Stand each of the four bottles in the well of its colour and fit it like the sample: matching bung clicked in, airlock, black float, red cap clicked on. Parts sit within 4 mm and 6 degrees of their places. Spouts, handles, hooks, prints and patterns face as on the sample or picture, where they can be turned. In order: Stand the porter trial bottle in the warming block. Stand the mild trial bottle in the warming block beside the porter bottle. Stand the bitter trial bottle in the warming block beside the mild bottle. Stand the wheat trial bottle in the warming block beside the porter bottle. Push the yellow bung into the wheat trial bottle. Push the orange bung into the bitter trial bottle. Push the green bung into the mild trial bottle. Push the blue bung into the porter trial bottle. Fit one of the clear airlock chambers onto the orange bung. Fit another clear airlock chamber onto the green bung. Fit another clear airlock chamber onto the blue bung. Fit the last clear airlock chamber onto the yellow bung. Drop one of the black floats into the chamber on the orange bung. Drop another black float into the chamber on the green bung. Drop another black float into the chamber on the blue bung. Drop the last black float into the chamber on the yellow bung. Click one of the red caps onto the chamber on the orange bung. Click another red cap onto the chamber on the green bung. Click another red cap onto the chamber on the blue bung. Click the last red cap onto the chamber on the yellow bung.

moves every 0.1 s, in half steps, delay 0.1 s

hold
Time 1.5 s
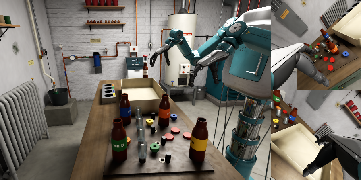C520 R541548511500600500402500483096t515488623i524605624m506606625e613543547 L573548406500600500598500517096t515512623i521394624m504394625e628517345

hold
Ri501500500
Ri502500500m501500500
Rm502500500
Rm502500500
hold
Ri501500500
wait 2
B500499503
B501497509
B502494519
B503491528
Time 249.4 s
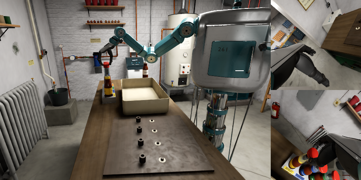C520 R449544506501600500402501483035t515521624i523572625m506570625e528535534 L628548370500600500536500593096t515512623i521394624m504394625e708517386

hold
hold
hold
R499514502494500499500t502526493i499489498m500485495
R500528504490500497500t502527492m500485494
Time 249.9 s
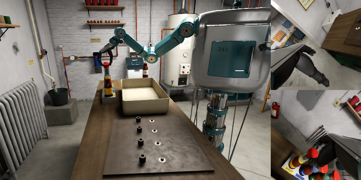C520 R449544506500600500402500483035t515521624i523572625m506570625e528535534 L628548370500600500536500593096t515512623i521394624m504394625e708517386

R501528503492500498500t502528492i499488498
R500518500
R500512500
R500512500
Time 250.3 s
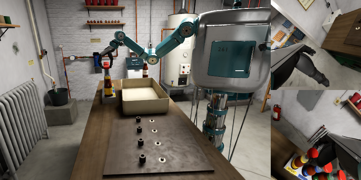C520 R449549506502600495402501483034t514521624i524571625m507570625e531538533 L628548371500600500536500593096t515512623i521394624m504394625e708517386

R500514500
R500512500
R500510500
Rt504528491e503498506
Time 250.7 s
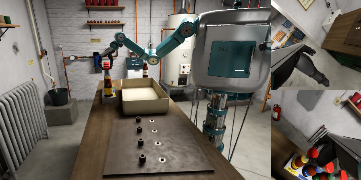C520 R449551506501600495402500483034t514521624i524571625m507570625e531538533 L628548371500600500536500593096t515512623i521394624m504394625e708517386

hold
hold
hold
R500502500t501514497i499494499m499492498
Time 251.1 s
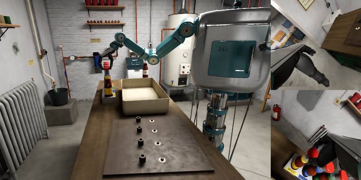C520 R449551506501600495402500483034t515522624i524571625m507570625e532538534 L628548371500600500536500593096t515512623i521394624m504394625e708517386

R502498501t499500500i500499500m500499500
R502496501t500499500i500501500m500501500
R500496500t500499500i500502500m500502500
R500496500t500499500i500503500m500502500
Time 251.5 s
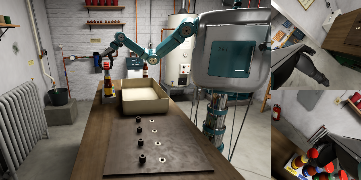C520 R449551506501600495402501483037t514519624i524572625m507571625e531538534 L628548370500600500536500593096t515512623i521394624m504394625e708517386

R500492500t500498500i500503500m500502500
R501480498504500500500t500496500i500505500m500506500
R502470496510500503500i500503500
R502476496t501498500
